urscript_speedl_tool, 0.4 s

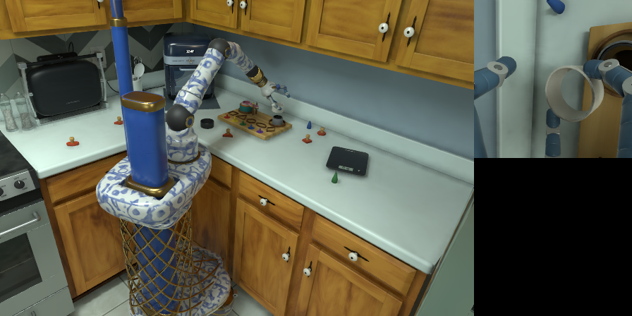R 264 666 1785, 69 71 14, -70 70 -13, 77, tips 0 -52 147, 38 22 147, -38 22 147. Base. Camera 795, 2 50 87, 100 -4 0

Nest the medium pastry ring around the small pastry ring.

speedl(in_tool([0.101, 0.029, -0.011, -0.02, 0.15, 0.15]), a=5)
rq_move(143)
set_thumb([0.000, 0.000, 0.000])
set_index([0.000, 0.000, 0.000])
set_middle([0.000, 0.000, 0.000])
set_base([0.000, 0.000, 0.000])
